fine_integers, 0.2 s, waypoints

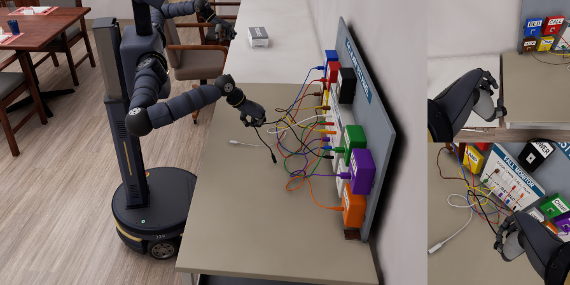R 434 -462 152, 1 5 -100, 100 -7 0, 0, tips 18 42 106, 19 54 108, 7 45 62, -10 43 56, -22 42 51. L 437 251 225, 4 -50 -87, -100 -7 0, 13, tips 17 -27 107, 17 -67 107, 6 -43 74, -10 -40 66, -21 -39 59. Base. Camera 173 -1664 941, 7 82 -57, 99 -12 -4
43416,-46167,15216,-22769,-21161,-623,0,1811,4240,10612,1895,5436,10759,686,4527,6246,-1012,4327,5586,-2179,4159,5104,43727,25072,22460,20051,-18612,5371,1333,1695,-2678,10662,1744,-6718,10741,572,-4303,7365,-964,-3988,6563,-2088,-3880,5940,0,0,0

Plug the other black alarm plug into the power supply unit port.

40987,-44512,9462,-22731,-21105,-672,0,2370,7088,7631,2759,2268,7682,687,4477,6285,-1004,4290,5570,-2118,4085,5133,43693,25091,22440,20053,-18610,5371,1223,1681,-2673,10662,1739,-6726,10745,665,-4238,7309,-969,-3984,6561,-2133,-3814,5874,44,0,11
